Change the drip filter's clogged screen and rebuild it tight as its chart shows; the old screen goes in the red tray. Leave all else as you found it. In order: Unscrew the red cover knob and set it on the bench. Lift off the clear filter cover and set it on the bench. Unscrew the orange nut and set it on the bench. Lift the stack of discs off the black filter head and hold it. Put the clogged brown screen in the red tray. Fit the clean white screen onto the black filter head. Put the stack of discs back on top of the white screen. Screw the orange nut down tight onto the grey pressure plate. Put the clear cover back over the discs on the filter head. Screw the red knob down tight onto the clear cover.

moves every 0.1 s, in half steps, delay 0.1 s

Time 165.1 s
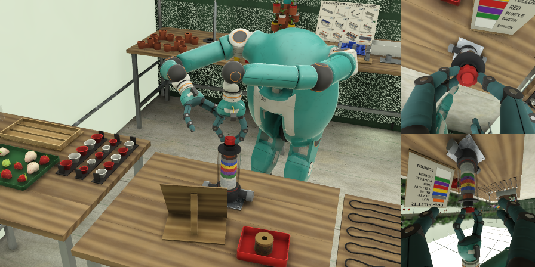C530 R506687595549552430582500557110t500436646i512563646m488562646e469676708 L525685568500600500401500514029t500524645i512478646m488477646e597638586

L503500500500618500500
L504500498500618500500
L504500498500618500500
L504500498500616500500
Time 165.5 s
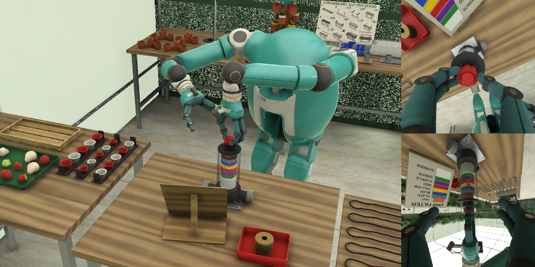C530 R506687595549552430582500557110t500436646i512563646m488562646e469676708 L525685568500600500448500585029t500523645i512478646m488477646e597638586

L504500498499616502500
L503500497499616502500
L503498497500616500500
L503500497498618499500
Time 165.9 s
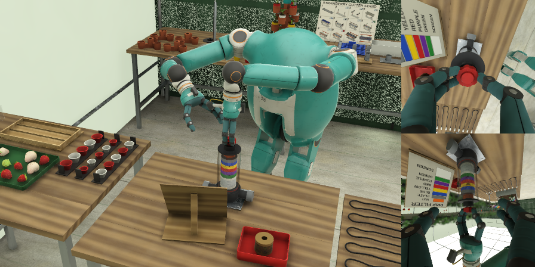C530 R506687596549552430582500557110t500436646i512563646m488562646e469676708 L525685568499600500532500595029t500523645i512478646m488477646e597639585

L503500497498618499500
L503498497500608500500
L500498497500568500500
hold
